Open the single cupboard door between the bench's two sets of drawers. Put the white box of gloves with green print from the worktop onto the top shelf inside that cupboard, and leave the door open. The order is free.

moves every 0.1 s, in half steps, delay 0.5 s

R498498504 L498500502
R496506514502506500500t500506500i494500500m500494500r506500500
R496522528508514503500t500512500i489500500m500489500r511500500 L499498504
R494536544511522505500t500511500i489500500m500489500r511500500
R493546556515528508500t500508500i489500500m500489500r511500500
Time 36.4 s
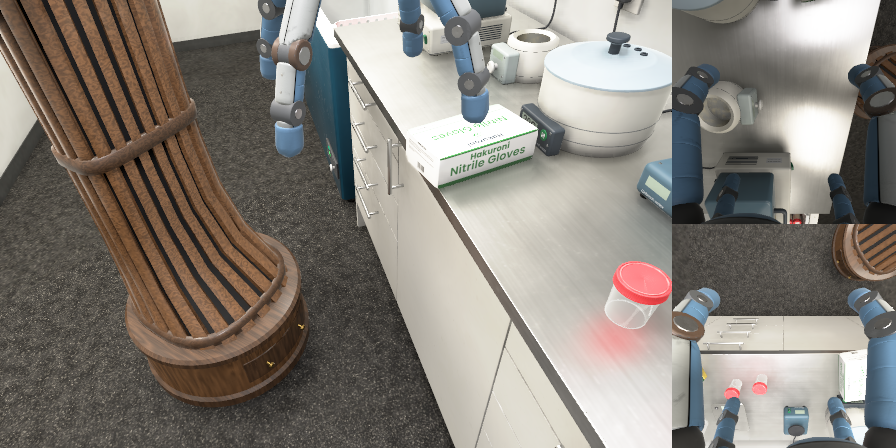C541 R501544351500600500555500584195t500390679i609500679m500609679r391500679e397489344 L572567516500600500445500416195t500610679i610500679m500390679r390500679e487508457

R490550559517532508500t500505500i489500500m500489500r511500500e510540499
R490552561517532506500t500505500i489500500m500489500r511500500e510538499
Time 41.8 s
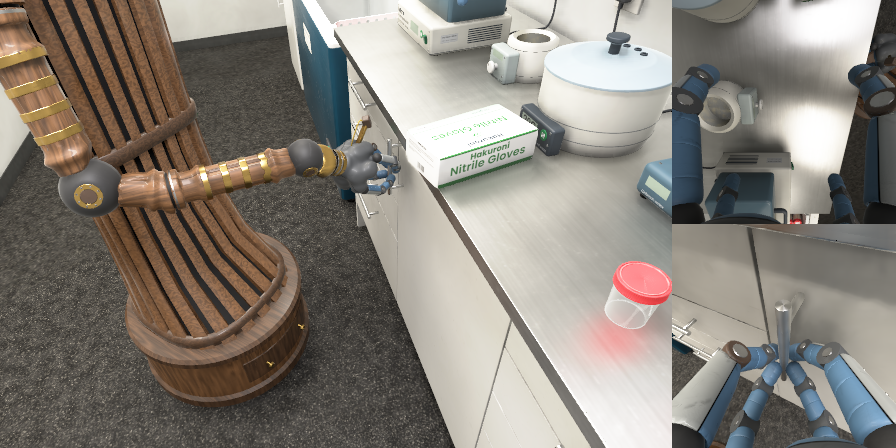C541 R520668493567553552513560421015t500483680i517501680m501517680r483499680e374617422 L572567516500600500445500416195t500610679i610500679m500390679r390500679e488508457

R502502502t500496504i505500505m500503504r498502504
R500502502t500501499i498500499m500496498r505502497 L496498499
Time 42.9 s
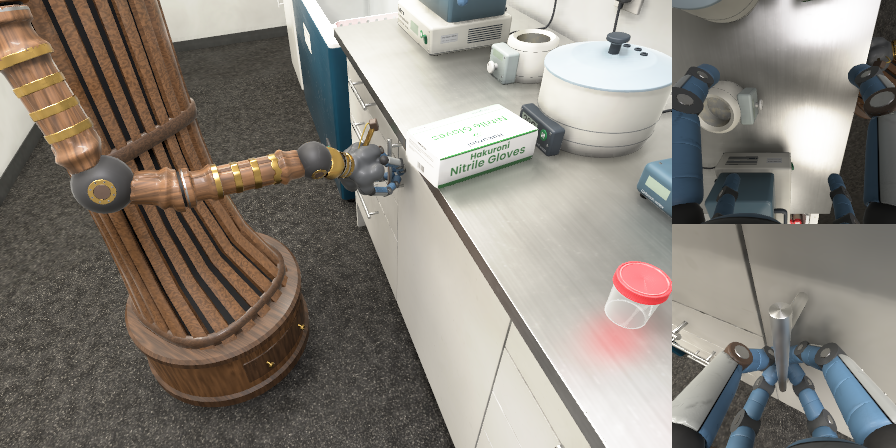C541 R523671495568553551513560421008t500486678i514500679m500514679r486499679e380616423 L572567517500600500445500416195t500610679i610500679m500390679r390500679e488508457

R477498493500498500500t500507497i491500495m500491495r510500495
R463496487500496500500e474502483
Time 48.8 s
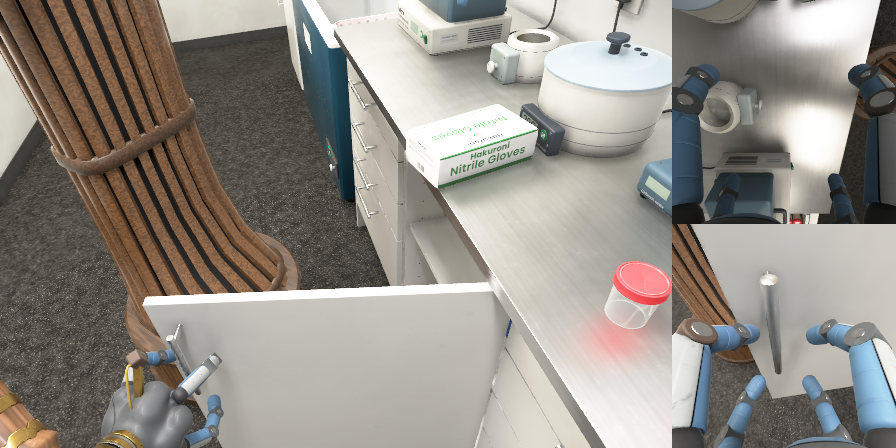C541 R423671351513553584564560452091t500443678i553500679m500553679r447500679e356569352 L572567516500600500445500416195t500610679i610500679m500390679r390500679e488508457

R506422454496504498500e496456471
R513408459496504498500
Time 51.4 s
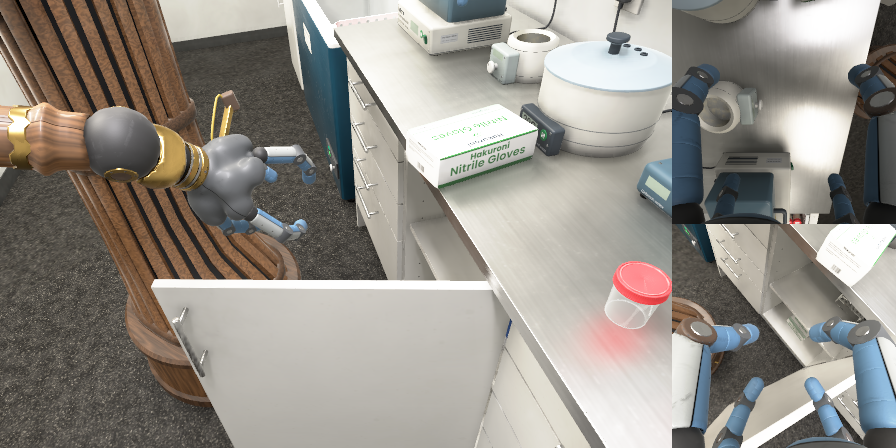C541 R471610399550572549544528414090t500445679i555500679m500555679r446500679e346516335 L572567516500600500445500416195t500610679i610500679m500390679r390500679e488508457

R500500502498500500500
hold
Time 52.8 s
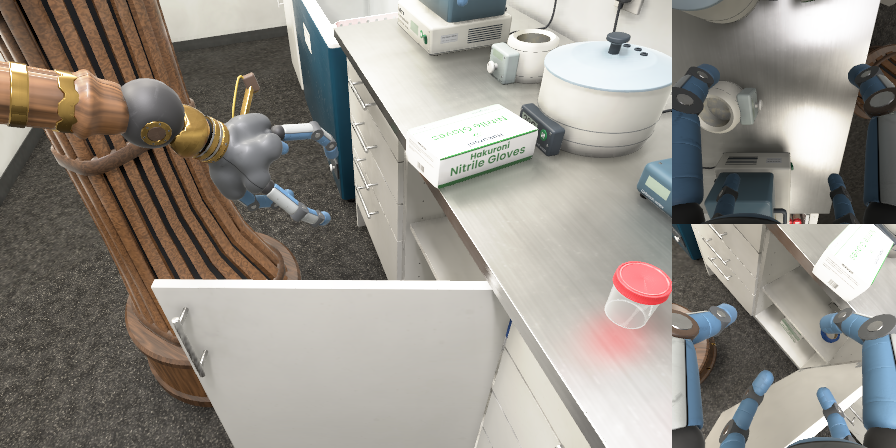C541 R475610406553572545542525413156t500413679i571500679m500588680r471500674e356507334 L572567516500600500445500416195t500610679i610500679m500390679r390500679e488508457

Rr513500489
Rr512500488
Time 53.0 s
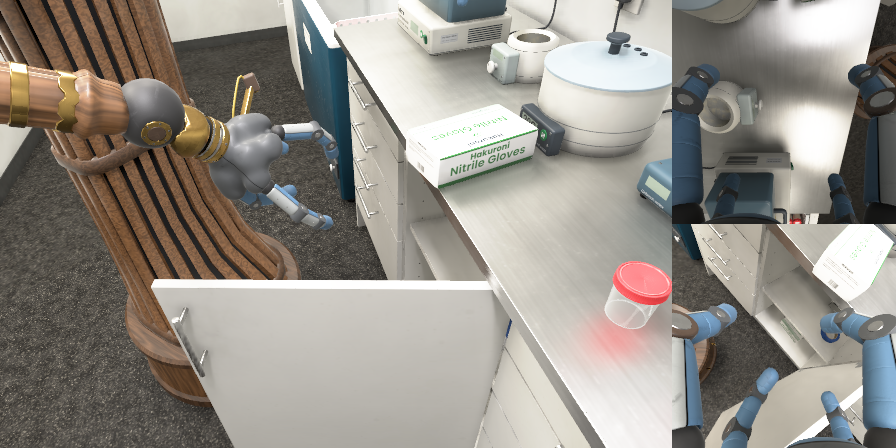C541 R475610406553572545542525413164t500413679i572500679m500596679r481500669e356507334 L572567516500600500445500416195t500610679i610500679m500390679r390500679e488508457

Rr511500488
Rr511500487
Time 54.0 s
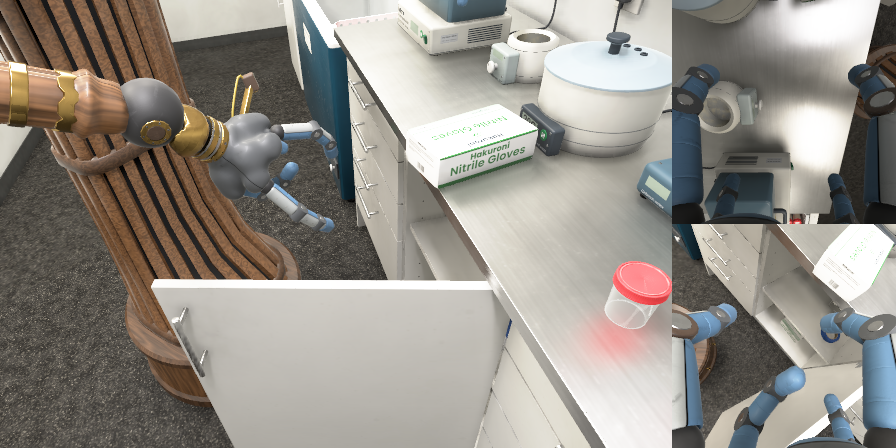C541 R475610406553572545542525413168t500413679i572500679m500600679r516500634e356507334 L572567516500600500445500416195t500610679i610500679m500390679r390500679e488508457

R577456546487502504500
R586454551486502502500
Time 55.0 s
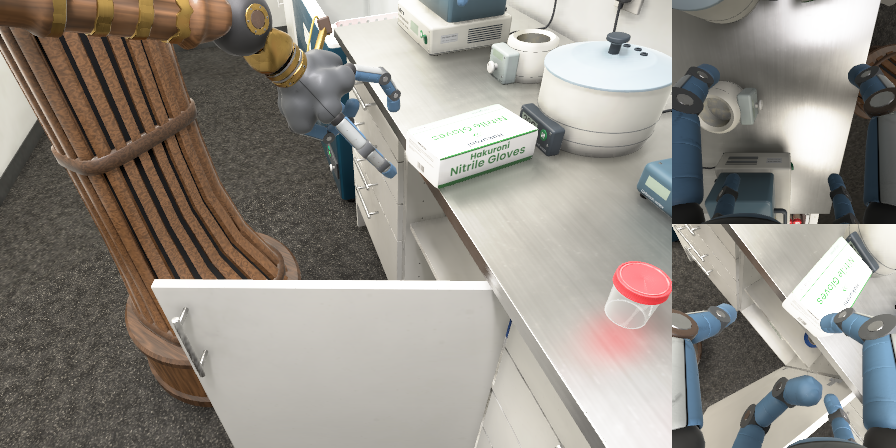C541 R506597423550581531539511409168t500413679i572500679m500600679r526500614e394502341 L572567516500600500445500416195t500610679i610500679m500390679r390500679e487508456

R569504531492502499500e568512549
R544502520e544510534
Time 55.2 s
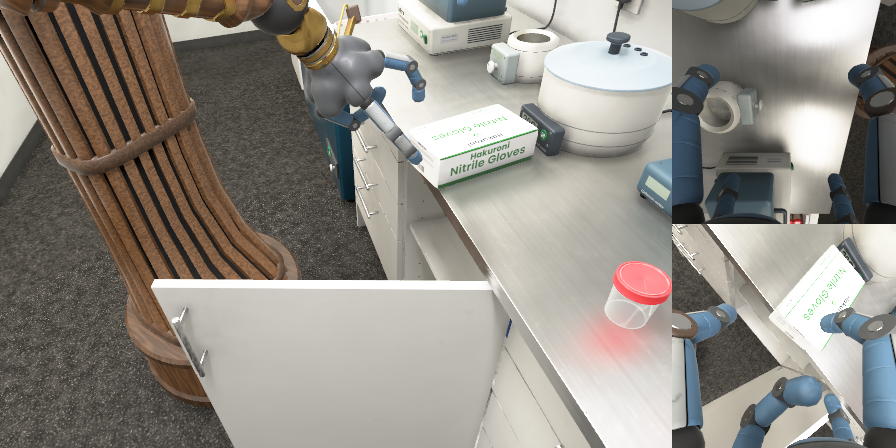C541 R515596426550582528538508408168t500413679i572500679m500600679r526500614e401501344 L572567516500600500445500416195t500610679i610500679m500390679r390500679e487508456

hold
hold
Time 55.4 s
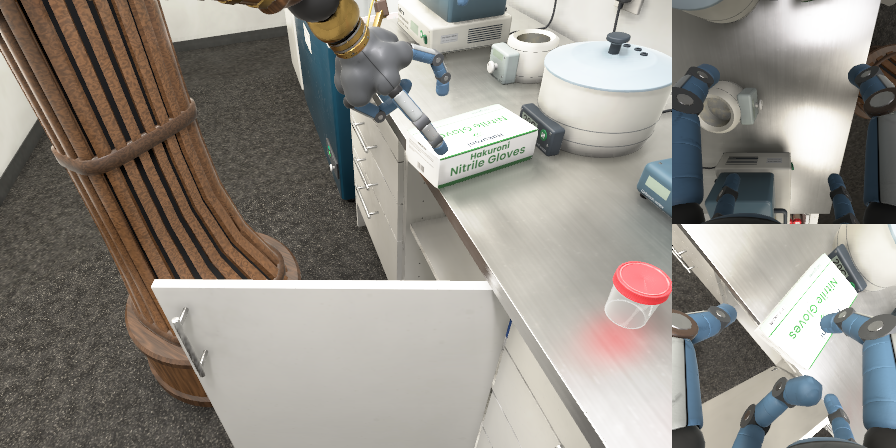C541 R526596431549584524538505408168t500413679i572500679m500600679r526500614e412501350 L572567516500600500445500416195t500610679i610500679m500390679r390500679e487508457

R496498498
R498498500500500500500
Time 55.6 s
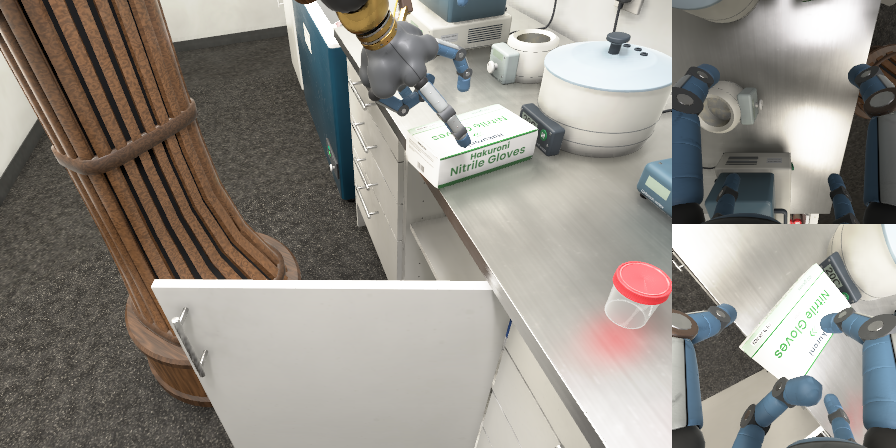C541 R535597435549585521538502408168t500413679i572500679m500600679r526500614e422501357 L572567516500600500445500416195t500610679i610500679m500390679r390500679e487508457

hold
hold
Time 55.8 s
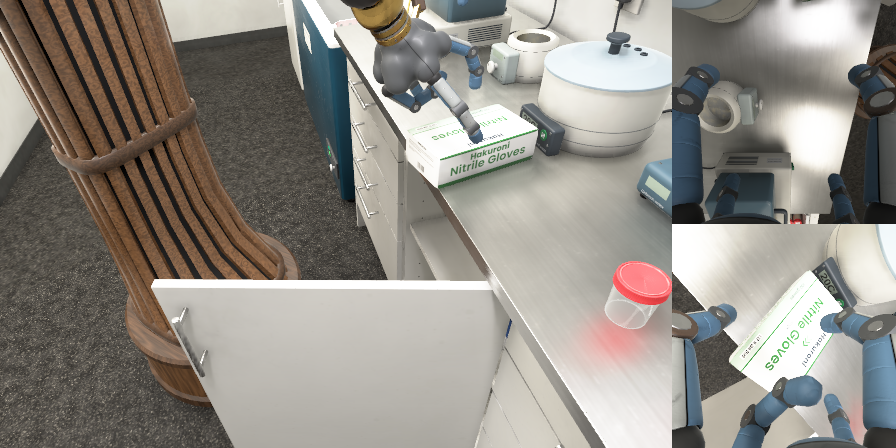C541 R539598437549585520537500407168t500413679i572500679m500600679r526500614e428502361 L572567517500600500445500416195t500610679i610500679m500390679r390500679e487508457

R510524501
R522550501
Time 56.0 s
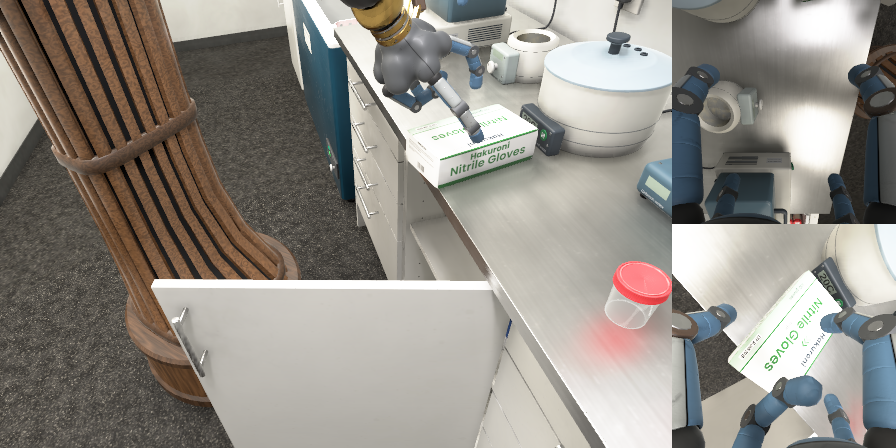C541 R539597437549585520537500407168t500413679i572500679m500600679r526500614e428502361 L572567516500600500445500416195t500610679i610500679m500390679r390500679e487508457

R526568501e527552522 Le504504501
R524572501e525550523
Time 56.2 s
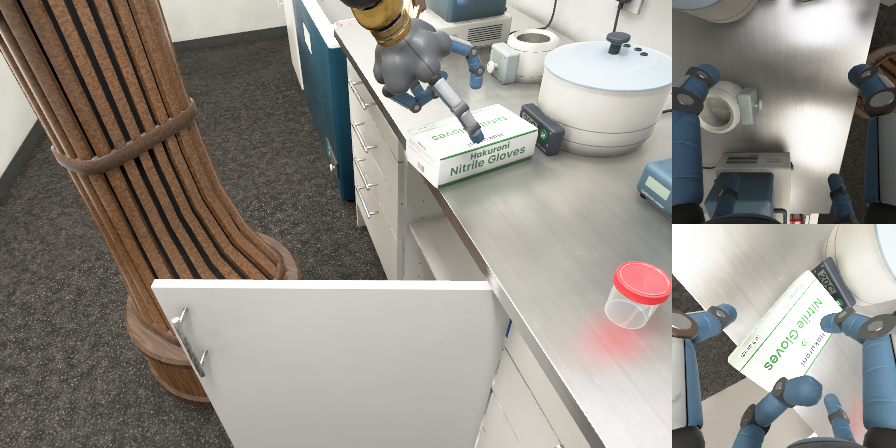C541 R539597437549585520537500407168t500413679i572500679m500600679r526500614e428502361 L572567516500600500445500416195t500610679i610500679m500390679r390500679e487508457

R514560504e518546518
R505540505e512534514
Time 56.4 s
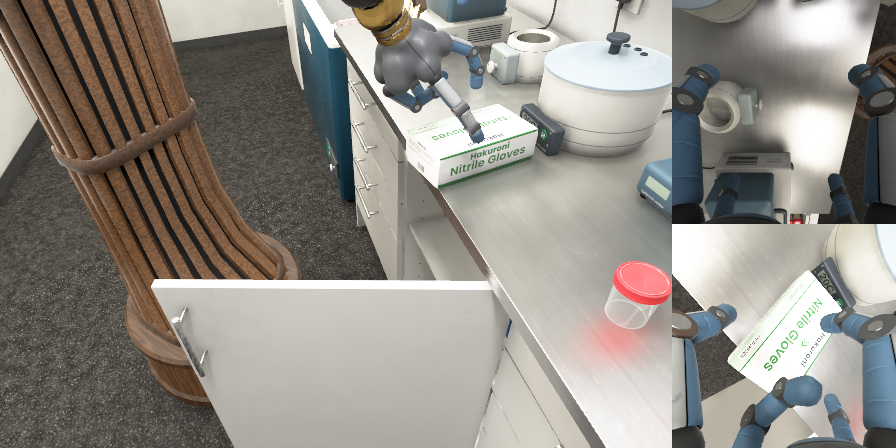C541 R540599437549585520537500407168t500413679i572500679m500600679r526500614e429503362 L572567517500600500445500416195t500610679i610500679m500390679r390500679e487508457

R500520502
Rr497500504
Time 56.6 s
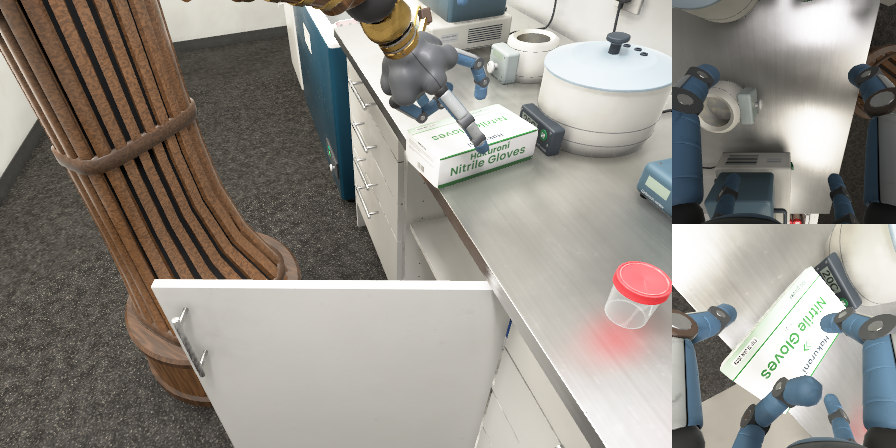C541 R543605437549585520538501407168t500413679i572500679m500600679r526500614e430506363 L572567516500600500445500416195t500610679i610500679m500390679r390500679e487508457

R500514500r494499508
R500514500501500496500r494499508
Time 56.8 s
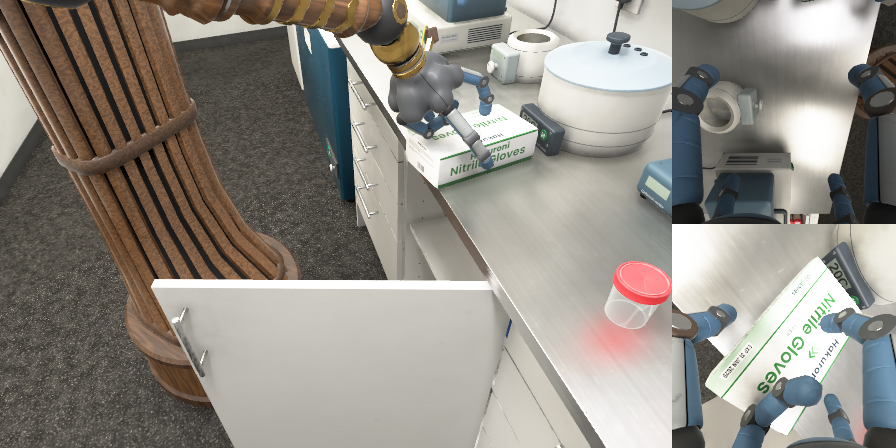C541 R546614437549585520538501407168t500413679i572500679m500600679r526500613e433513366 L572567516500600500445500416195t500610679i610500679m500390679r390500679e487508457

hold
Rr495499509
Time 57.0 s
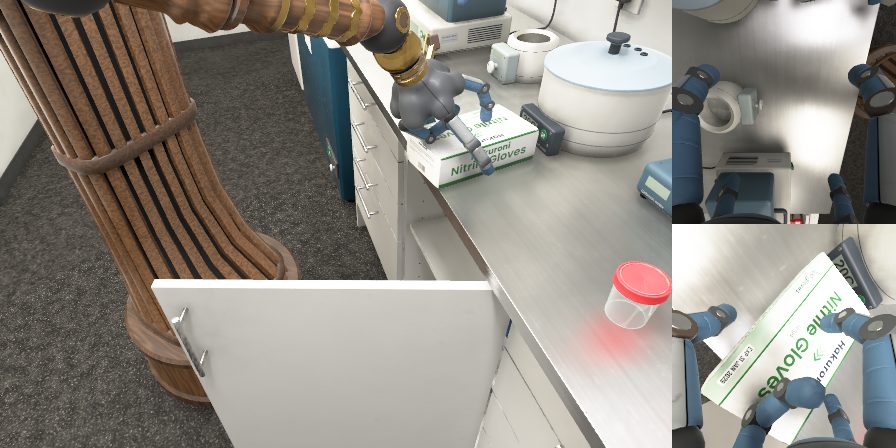C541 R545615437548585520538500407168t500413679i572500679m500600679r528500609e434514367 L572567516500600500445500416195t500610679i610500679m500390679r390500679e487508456

R498514502r495500511
R498508502r495500511
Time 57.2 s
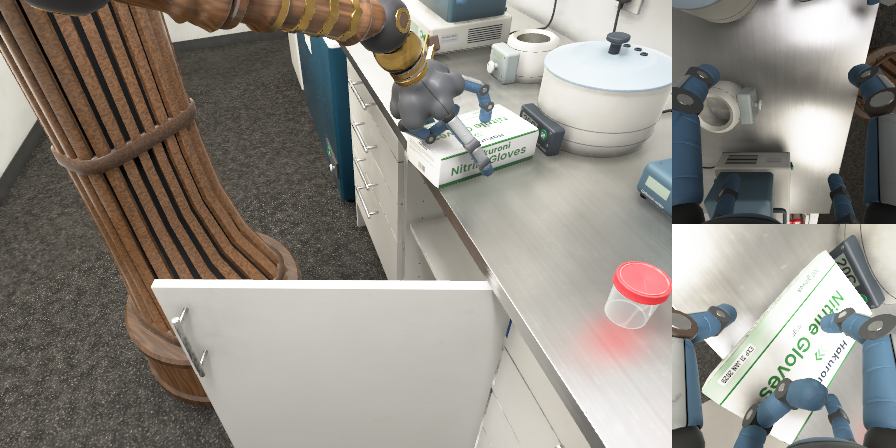C541 R545615437548586520538500407168t500413679i572500679m500600679r528500609e434514367 L572567516500600500445500416195t500610679i610500679m500390679r390500679e487508457

R498502502r495501511
Rr494501510
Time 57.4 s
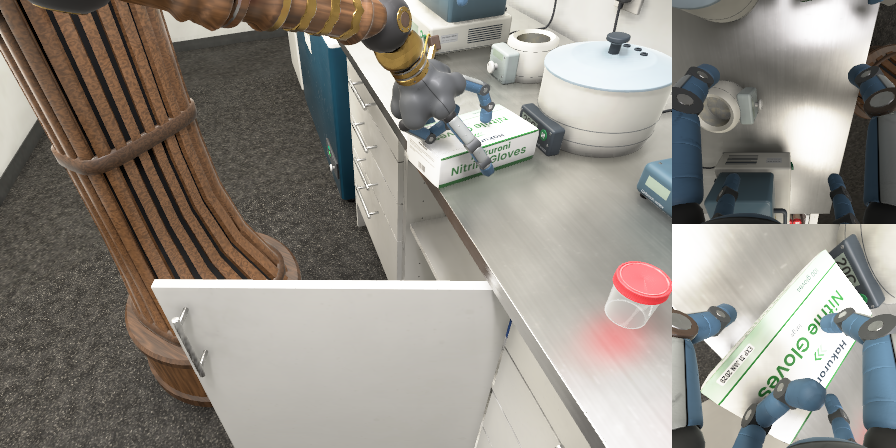C541 R546615437547586519538500407168t500413679i572500679m500600679r527500609e434513367 L572567517500600500445500416195t500610679i610500679m500390679r390500679e488508457

Rr494501508
hold
Rr495501506
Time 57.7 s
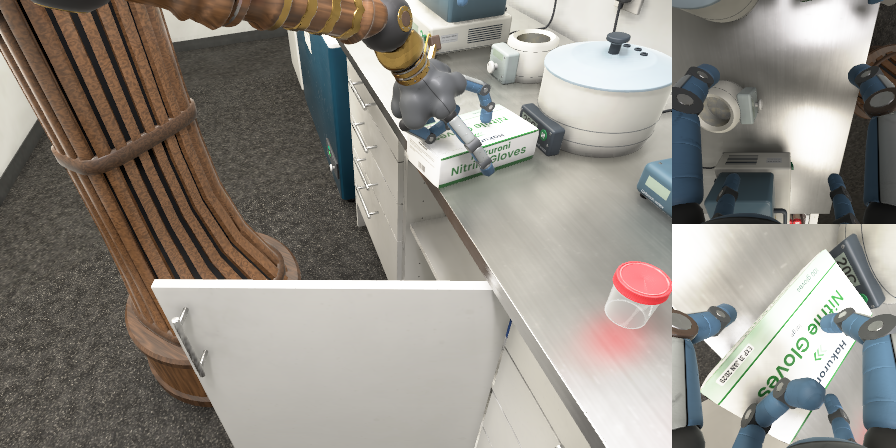C541 R546615437547586519538500407168t500413679i572500679m500600679r528500610e435513367 L572567517500600500445500416195t500610679i610500679m500390679r390500679e488508457

Rt500520500m500493500
R494508499t500528501m500481503
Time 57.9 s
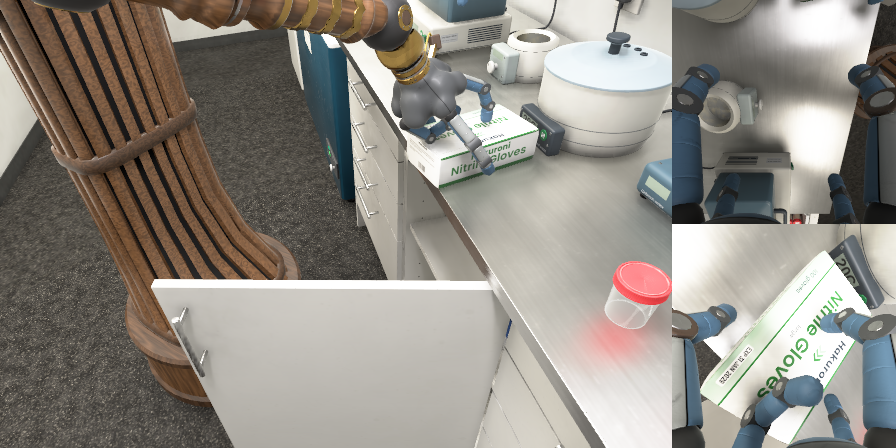C541 R546614437547586519538500407168t500413679i572500679m500600679r526500614e435513367 L572567516500600500445500416195t500610679i610500679m500390679r390500679e488508457

Rt500526501m500481503
Rt500522500m500481502
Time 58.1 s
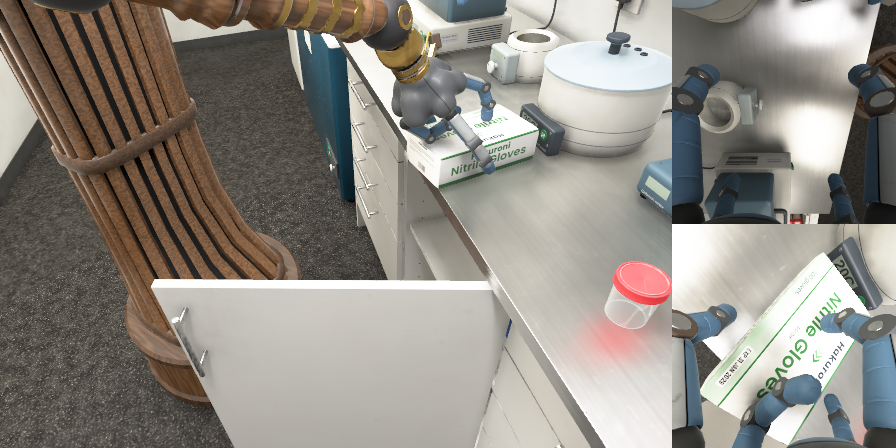C541 R546614438548586519538500407168t500413679i572500679m500600679r525501615e434513367 L572567517500600500445500416195t500610679i610500679m500390679r390500679e488508457

Rt500523498m500482501
Rt500524497m500486500
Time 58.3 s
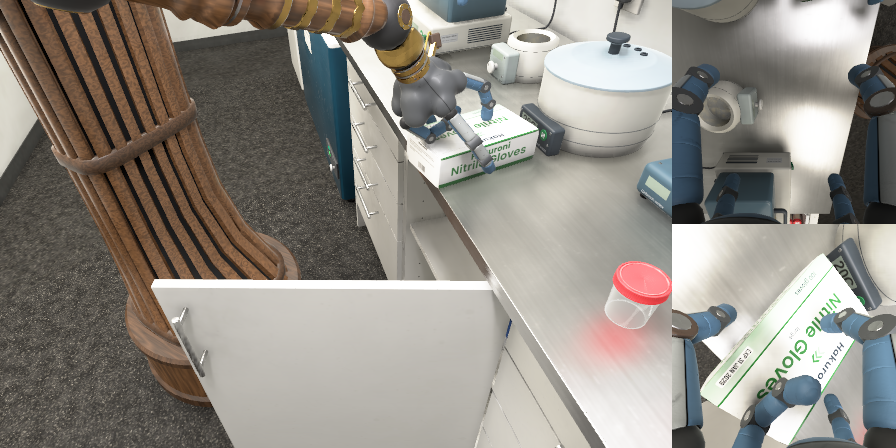C541 R546614438548586519538500407161t500418679i572500679m500598679r525501615e434513367 L572567517500600500445500416195t500610679i610500679m500390679r390500679e488508457

Rt500521496m500484499
R499510494m501482499r496498506
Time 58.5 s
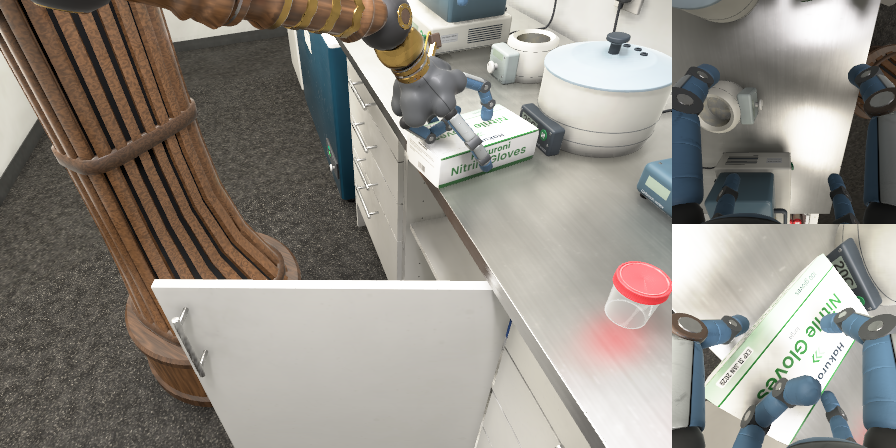C541 R546614438548586519538500407134t500434680i572500679m500588681r525501615e434513367 L572567516500600500445500416195t500610679i610500679m500390679r390500679e488508457

Rm501481499
hold
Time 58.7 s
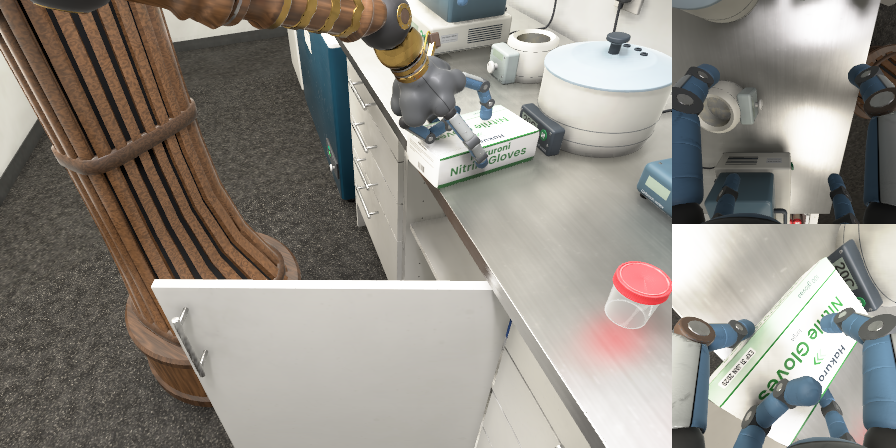C541 R546614438548586520538500408117t500441681i572500679m500577682r524503617e434513367 L572567517500600500445500416195t500610679i610500679m500390679r390500679e487508457

hold
R493494493
R483478492e484490484
R465462493e473476474
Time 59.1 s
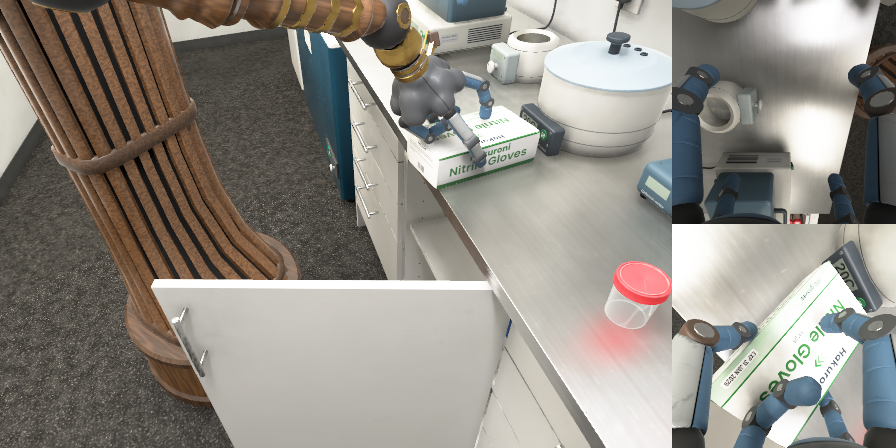C541 R546613438548586520538500408115t500442682i572500679m499577682r524503617e434513367 L572567517500600500445500416195t500610679i610500679m500390679r390500679e488508457

R442454497501502496500t500517496m502478499r498500502e462474465
R415466499500504498500t500516496r497501502e453484460
R397490501500504498500r497501502e445498457
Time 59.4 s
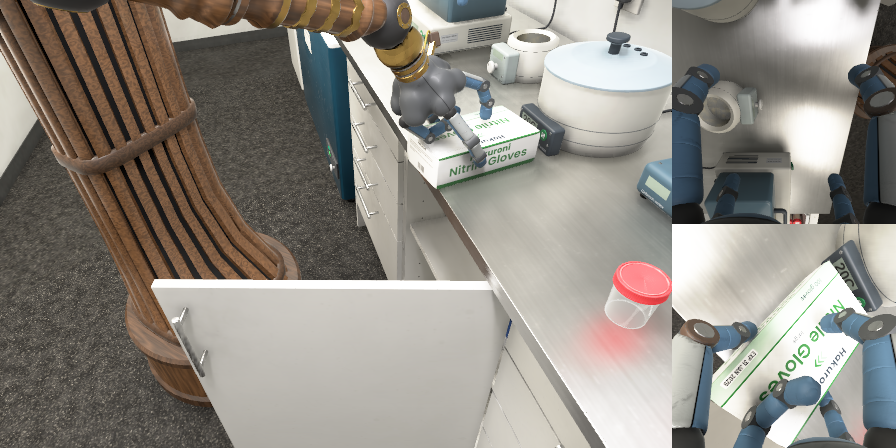C541 R546613438548586520538500408115t500442682i572500679m499577682r524503617e434513367 L572567517500600500445500416195t500610679i610500679m500390679r390500679e488508457

R393496498500504498500m502477499r497501503e443504458 L498498500
R394500496502504500500r497501503e439510458
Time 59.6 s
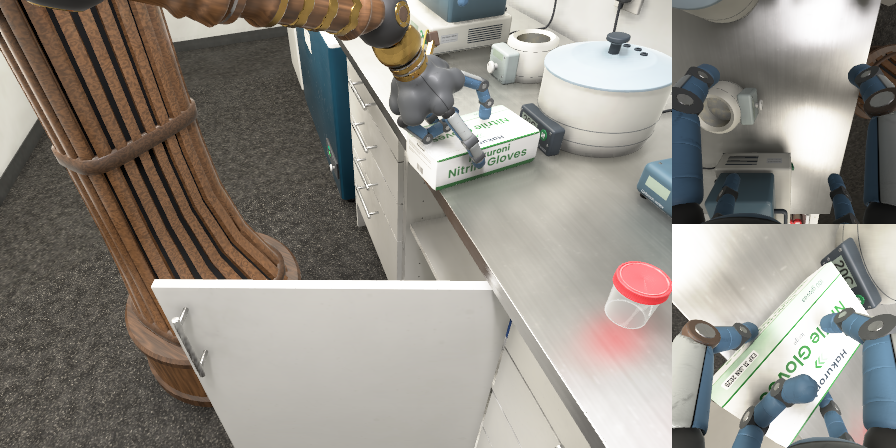C541 R545612437548586519538500407115t500444681i572500679m498579682r521501621e433512366 L573567516500600500445500416195t500610679i610500679m500390679r390500679e488509457

R394500496502504500500e440510462
R393502498500504500500e438514466 L498500502
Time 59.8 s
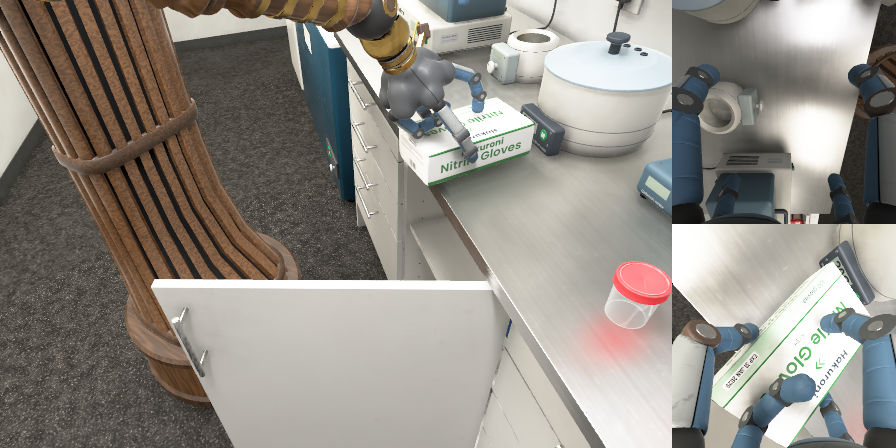C541 R537607436549585519536500407115t500445681i572500679m498579682r521501622e426508359 L572567516500600500445500416195t500610679i610500679m500390679r390500679e487508456

R393502500500504500500e438518468 Le504502501
R395506501500506500500e439522472
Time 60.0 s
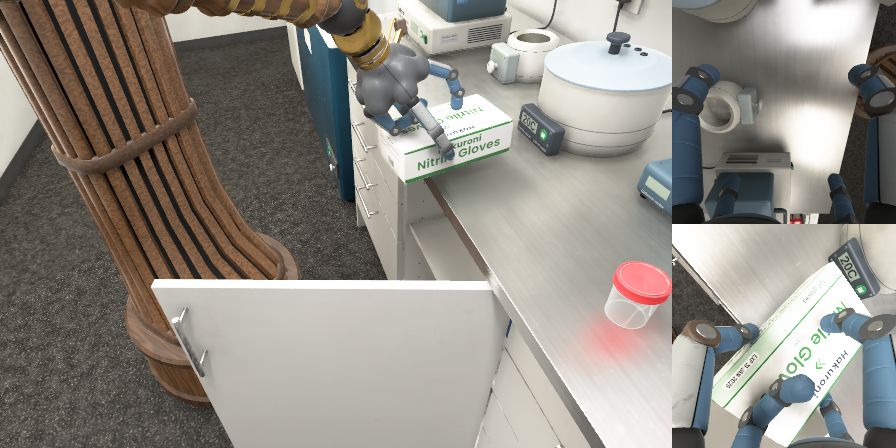C541 R525606436550585518535499406115t500445681i572500679m498579682r519502622e419508354 L572567517500600500445500416195t500610679i610500679m500390679r390500679e487508457

R405526504500506502500e448540479
R422550510500504502500e461566491
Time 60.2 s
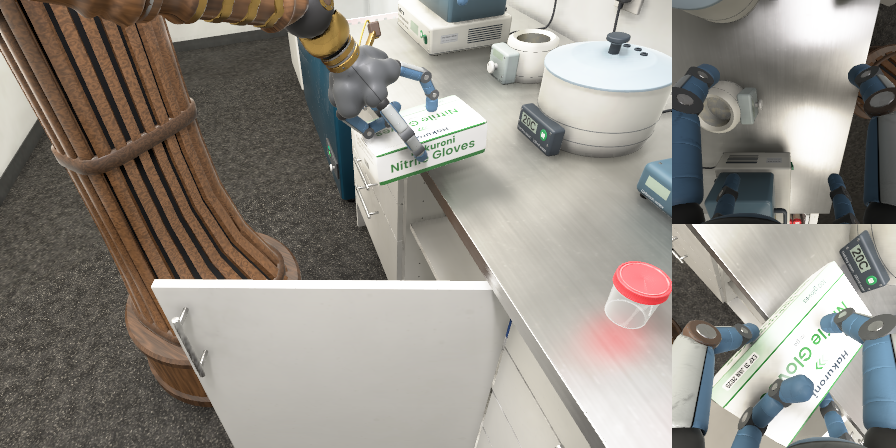C541 R514606435550585518533500406115t500445681i572500679m498579682r518502623e412509350 L572567516500600500445500416195t500610679i610500679m500390679r390500679e488508457

R449578520500504500500e482582502
R475594523500506500500e500594516
